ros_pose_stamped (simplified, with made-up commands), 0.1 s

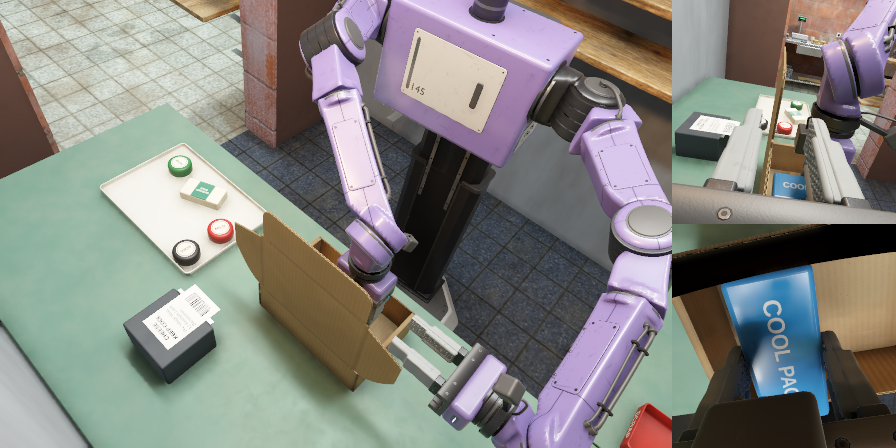R 524 107 118, 0 0 -100, -8 -100 0, 58. L 612 231 293, -7 -100 0, -100 7 0, 35. Base. Camera 943 289 886, -54 -33 -77, -62 78 10
right_pose: {position: {x: 0.5238, y: 0.1075, z: 0.1181}, orientation: {x: -0.999, y: 0.040, z: 0.000, w: 0.002}}
right_gripper: {position: 0.0577}
left_pose: {position: {x: 0.6119, y: 0.2307, z: 0.2929}, orientation: {x: 0.482, y: -0.517, z: 0.483, w: 0.516}}
left_gripper: {position: 0.0352}
base: {forward: 0.0000, left: 0.0000, turn_left: 0.000}

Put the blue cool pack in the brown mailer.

right_pose: {position: {x: 0.5239, y: 0.1076, z: 0.0989}, orientation: {x: -0.999, y: 0.039, z: -0.001, w: 0.001}}
right_gripper: {position: 0.0548}
left_pose: {position: {x: 0.6115, y: 0.2316, z: 0.2928}, orientation: {x: 0.482, y: -0.517, z: 0.483, w: 0.516}}
base: {forward: -0.0001, left: 0.0000, turn_left: 0.000}
